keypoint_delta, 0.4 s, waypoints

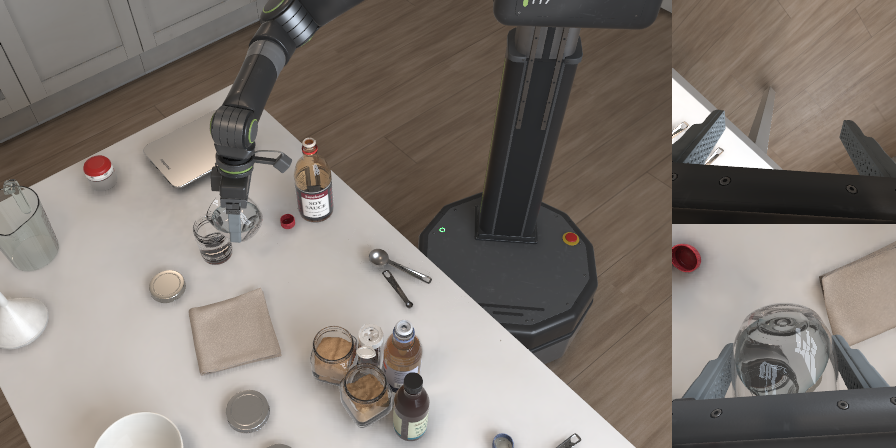R -237 1037 871, -10 98 -17, 1 -17 -99, 87. L 564 973 568, 0 100 0, 99 0 -13, 110. Camera 1168, -4 77 63, 100 5 0

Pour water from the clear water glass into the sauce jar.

R460507511587495473570487495 L500500500500500500500500500
